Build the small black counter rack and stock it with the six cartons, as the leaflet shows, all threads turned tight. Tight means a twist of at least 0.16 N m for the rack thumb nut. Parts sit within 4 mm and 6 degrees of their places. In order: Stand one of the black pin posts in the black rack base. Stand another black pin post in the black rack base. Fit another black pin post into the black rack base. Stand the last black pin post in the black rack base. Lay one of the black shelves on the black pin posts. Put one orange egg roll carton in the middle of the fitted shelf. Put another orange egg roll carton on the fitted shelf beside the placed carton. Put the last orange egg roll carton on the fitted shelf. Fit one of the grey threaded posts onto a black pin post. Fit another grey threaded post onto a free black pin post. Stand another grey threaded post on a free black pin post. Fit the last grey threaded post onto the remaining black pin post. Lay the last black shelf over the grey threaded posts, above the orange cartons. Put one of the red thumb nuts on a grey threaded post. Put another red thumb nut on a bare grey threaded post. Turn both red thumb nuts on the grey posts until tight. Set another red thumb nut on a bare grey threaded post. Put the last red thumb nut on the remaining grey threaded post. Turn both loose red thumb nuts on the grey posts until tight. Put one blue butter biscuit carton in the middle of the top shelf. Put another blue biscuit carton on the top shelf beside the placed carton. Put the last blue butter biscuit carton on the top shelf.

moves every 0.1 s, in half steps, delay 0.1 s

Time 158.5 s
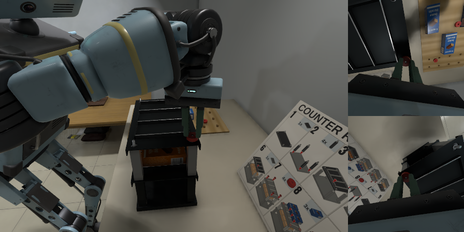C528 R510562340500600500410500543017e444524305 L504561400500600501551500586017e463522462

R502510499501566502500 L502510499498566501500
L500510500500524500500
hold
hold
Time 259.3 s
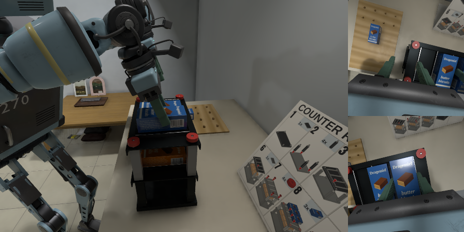C528 R494558352533594503511499401055e410525317 L489547405533594504509501400058e458514477

R500510500
R500510500
R500510500
R500510500
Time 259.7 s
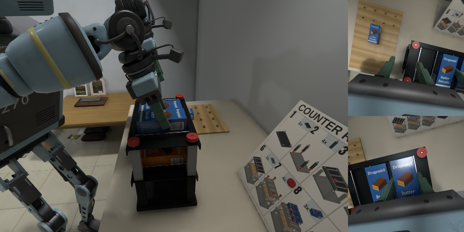C528 R494560352533594503511499401055e410527316 L489547405533594504509501400058e458514477

R500508500
R500504500
hold
hold
R500500500500500500503 L500500500500500500519
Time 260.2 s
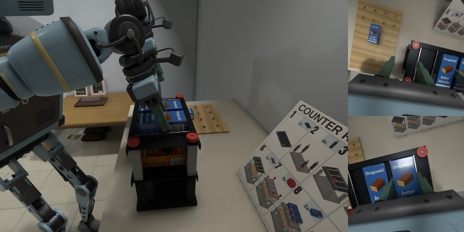C528 R494561352533594503511499401055e410527316 L489547405533594504509501400058e458514477

hold
hold
hold
R500490500
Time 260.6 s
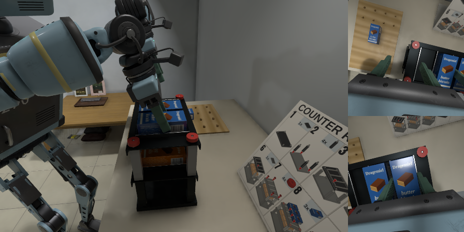C528 R494561352533594503511499401058e410527316 L489547405533594504509501400077e458514477

R500470500
R498458501
R498456501
R500466500 L505510512
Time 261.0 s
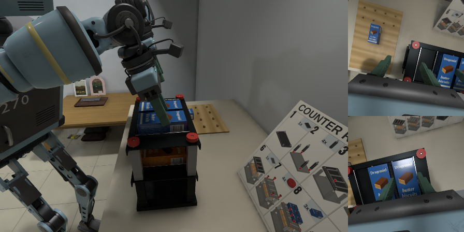C528 R494554353533594503511499401058e410523318 L489547405533594504509501400077e458514477

L512528532500500503500
R500498500 L520548549498500504500
L526560563498500504500
L525564568500500506500
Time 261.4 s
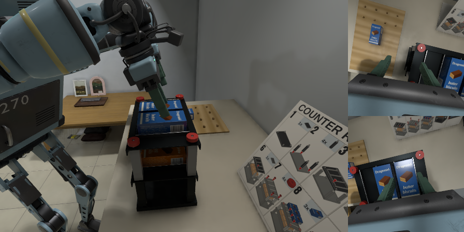C528 R494551352533594503511499401058e410522318 L492555413531595504509501400077e458520487

L525566571500500506500e490534562
Re497494497 L525566571500500506500e486530560
L525566571500500506500e485534556
L527562570498500504500e482530553
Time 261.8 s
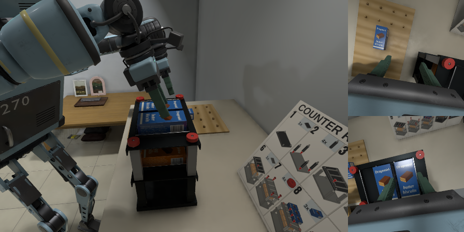C528 R494551352533594503511499401058e410521318 L498569429527596503509501400077e455527500

L525568571500500506500
L527564570501500504500
L527566570501500504500
L524566570500500506500
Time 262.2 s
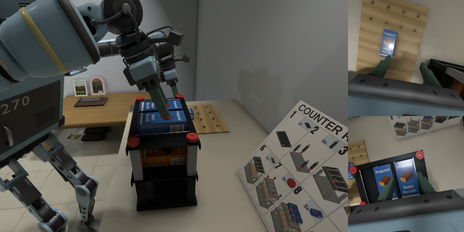C528 R494551352533594503511499401058e410522318 L504584445523597503509501400077e451535510

L525564568
L523558562498500504500
L519548552e489510518
L512532535500498503500
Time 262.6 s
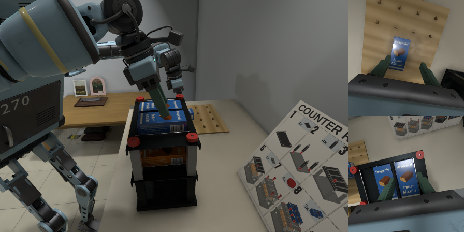C528 R494551352533594503511499401058e410522318 L509598459520598502509500400077e447539516

L505512514
hold
hold
L500528497500502500500
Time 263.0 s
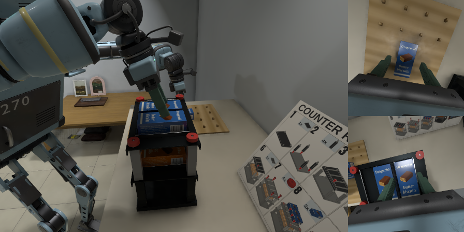C528 R494551352533594503511499401058e410522318 L510601462519598502510501400077e447539517

L500556497
L499566498500502500500
L502556499
L500534500
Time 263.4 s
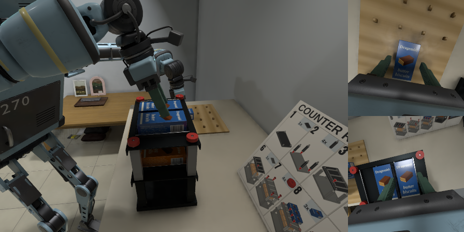C528 R494551352533594503511499401058e410522318 L510612462519598502508501400077e447544516

hold
hold
hold
L500500500500500500476
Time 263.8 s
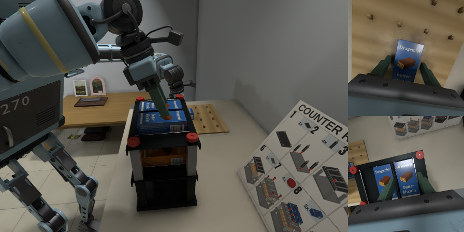C528 R494551352533594503511499401058e410522318 L510615462519598502508500400077e447545515

hold
hold
hold
L500494497
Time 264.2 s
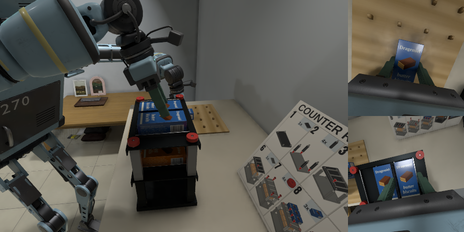C528 R494551352533594503511499401058e410522318 L510615462519598502508500400055e447545515

R500500494 L499468493
R501498489 L497438484
R498496486 L490422464e509466489
R498498486 L485418444
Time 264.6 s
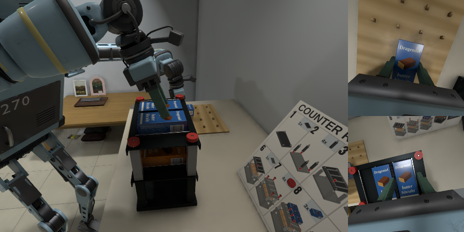C528 R494551351533594503511499401058e409521317 L509603458519598502508500400055e448541515

R500500484 L484416434
R500500482 L482420431
R500498482 L482420431
R500498482 L480420429
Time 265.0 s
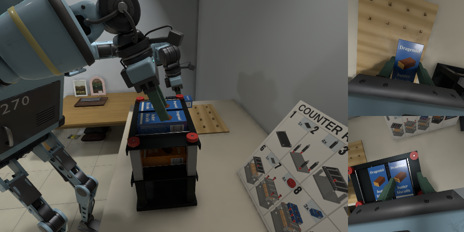C528 R494551347533594503511499401058e408522315 L505585443519598502508501400055e453534506

R498500480 L482420428e520460447
R499500477 L483420429e519458443
R499502477 L483420429e517460440
R498502480 L480422429e512458438
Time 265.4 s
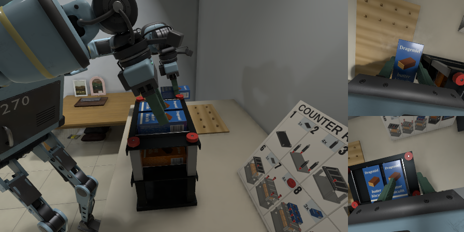C528 R494551342533594503511499401058e407522313 L501567427519598502508501400055e457526494

R500498482 L481422426
R500500482 L481428424
R498504483 L478444415500498500500
R500502484 L476460406
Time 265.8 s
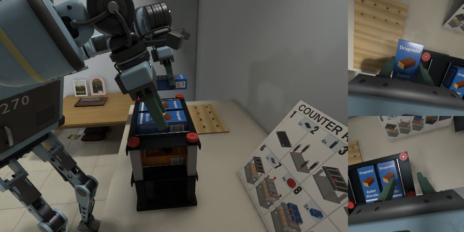C528 R494551338533594503511499401058e406522311 L496552410519598503509501400055e458517478

R500502484 L475470402e499474411
R500500484 L476476404e489476411
R499500487 L478484415e488484420
R499502490 L483496435e490494437
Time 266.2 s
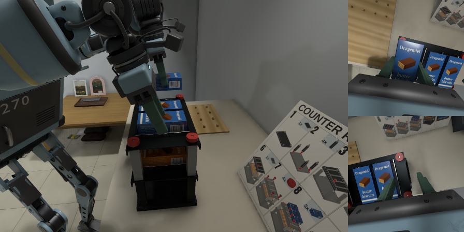C528 R493551335533594503511499401058e406523310 L491547389519598503509501400055e457513458

L491498463
R500500500
hold
hold
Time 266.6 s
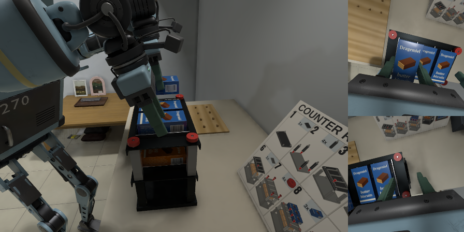C528 R493551334533594503511499401058e405523309 L490547384519598503509501400055e456512454

L502512506
L505526512499500498500
L504534510
L502532506
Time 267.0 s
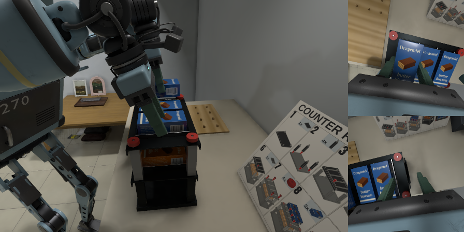C528 R493551334533594503511499401058e405523309 L490552386520598502509500400055e457515457

L500520500
hold
hold
hold
L498502501
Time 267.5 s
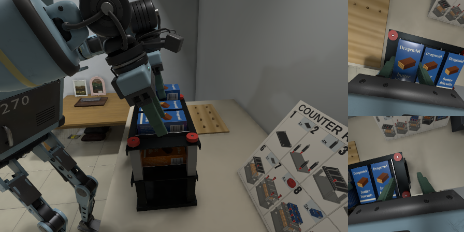C528 R493551334533594503511499401058e405523309 L490554386520598502509500400055e458517457

L498506501501500502500
L499508498
L499510498
L499508498
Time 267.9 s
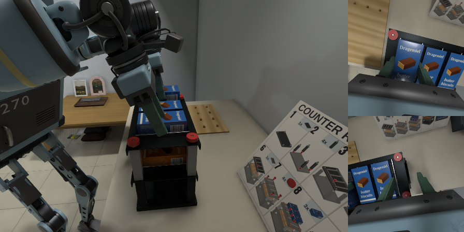C528 R493551334533594503511499401058e405523309 L490556386519598503509501400055e458518457

L500506497
L500504497
L500504497
L500504497
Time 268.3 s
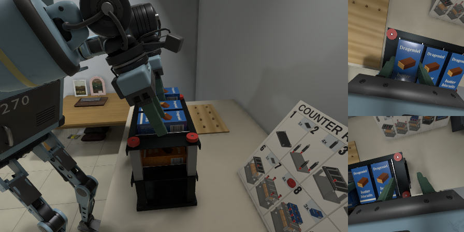C528 R493551334533594503511499401058e405523309 L490557385519598503509501400055e458518457

L500508497
L500510500
L500512500
L500510500
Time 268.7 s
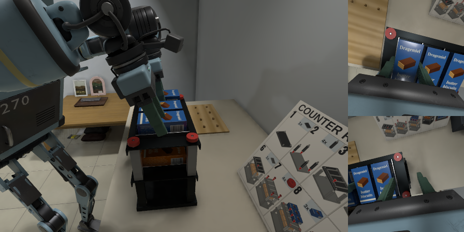C528 R493551334533594503511499401058e405523309 L490559385519598503509501400055e458519457

L499510498
L500508500
hold
hold
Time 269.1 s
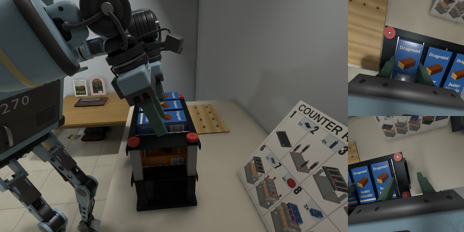C528 R493551334533594503511499401058e405523309 L490561385519598502509501400055e458520457

L500502500502500499503
hold
L500486500
L500458500e493474498
L496438511e492464507
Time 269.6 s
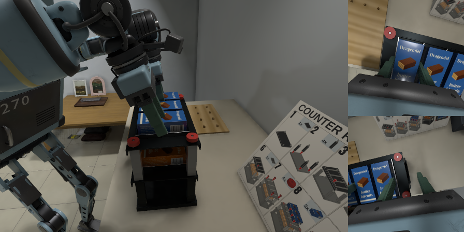C528 R494551334533594503511499401058e405523309 L490559385520598503509501400058e458518456

L492434534e494466529
L489444557e498470552
L487462576e495466579
L485482577e495478582
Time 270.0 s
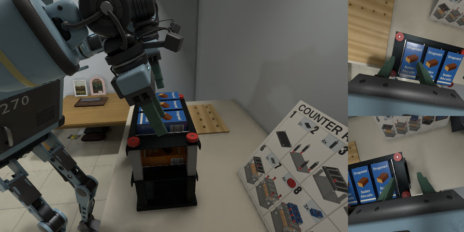C528 R493551334533594503511499401058e405522309 L488546394520598503509501400058e457510467

L486486566
L490492543
L496494517
L500500503
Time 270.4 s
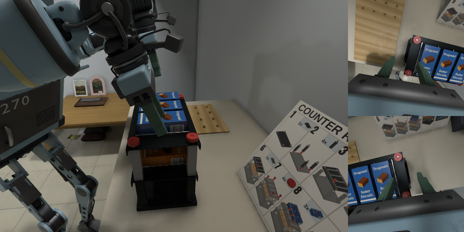C528 R493551334533594503511499401058e405523309 L486543407520598503509501400058e456509477

hold
hold
R489486478502500499527 L489496512498500501527
R476470455 L477490523e491484529
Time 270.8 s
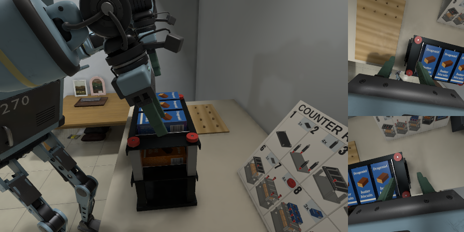C528 R493550333533594503511500401060e404522308 L485543408519598503509501400063e456509478

R468458440 L471486528e485472534
R464456435 L471486531e486480536
R470460441 L474488528
R476468455 L479490524
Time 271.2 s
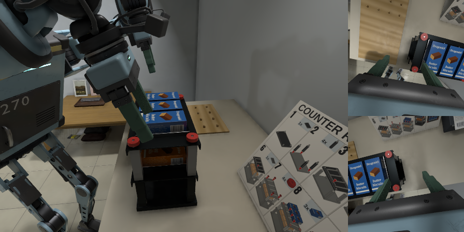C528 R486542320534594504511500401085e398519300 L480540413519598502509501400085e453505486

R488484474 L489496515
R495494491
L500500500
hold
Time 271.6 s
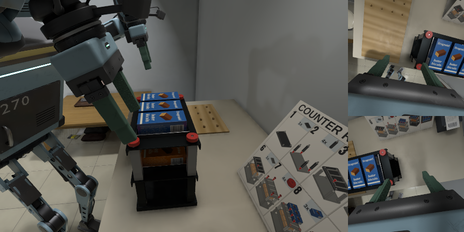C528 R484539316533594504511500401085e396518298 L478539416519598502509501400085e453505488

hold
hold
hold
hold
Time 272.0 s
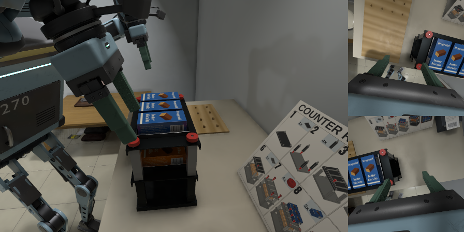C528 R484539316533594504511500401085e397518299 L478539416519598503509501400085e453505488

hold
hold
hold
hold
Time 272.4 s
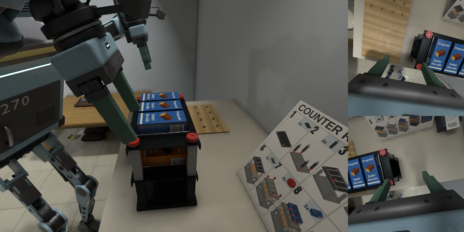C528 R484539316533594504511500401085e397518299 L478539416519598503509501400085e453505488

done
